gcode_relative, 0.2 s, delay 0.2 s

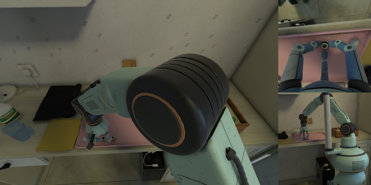R 338 367 31, -1 0 -100, 58 82 -1, 29, tips 0 -22 147, 19 12 146, -20 11 146. Base. Head -3 46. Camera 56 206 617, 70 -3 -72, -5 -100 0

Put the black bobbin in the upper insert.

G91 G1 X0.5 Y-0.7 Z-1.1 A0.0 B0.0 C0.0 S15.4
M100 (thumb) 0.0 4.0 0.0
M100 (index) -2.1 -1.3 0.1
M100 (middle) 2.7 -1.4 0.1
